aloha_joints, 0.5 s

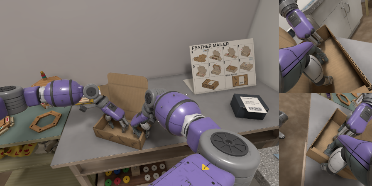R joints 112 39 -91 86 99 -65 -48, 534 -123 27, 0 -24 -97, -1 97 -24, 7, tips 15 35 122, 22 58 124, 6 58 122, -10 44 55. L joints 108 31 -90 81 105 -52 -47, 544 19 17, 1 0 -100, -4 100 0, 45, tips 15 -17 124, 24 -77 125, 6 -77 125, -10 -40 67. Torso joints 333. Base. Camera 146 -297 558, 75 34 -57, 37 -93 -7
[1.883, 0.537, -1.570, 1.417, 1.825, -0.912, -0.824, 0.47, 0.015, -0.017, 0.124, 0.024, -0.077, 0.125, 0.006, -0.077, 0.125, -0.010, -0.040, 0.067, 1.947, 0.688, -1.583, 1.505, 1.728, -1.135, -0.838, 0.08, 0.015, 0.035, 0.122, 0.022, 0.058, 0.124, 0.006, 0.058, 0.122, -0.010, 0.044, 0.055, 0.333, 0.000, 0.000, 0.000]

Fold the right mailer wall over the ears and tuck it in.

[1.876, 0.526, -1.589, 1.399, 1.809, -0.921, -0.824, 0.47, 0.015, -0.016, 0.124, 0.024, -0.074, 0.125, 0.006, -0.079, 0.126, -0.010, -0.040, 0.067, 1.905, 0.718, -1.533, 1.490, 1.800, -1.103, -0.921, 0.00, 0.016, 0.050, 0.117, 0.023, 0.056, 0.123, 0.006, 0.059, 0.122, -0.010, 0.043, 0.056, 0.333, 0.000, 0.000, 0.000]
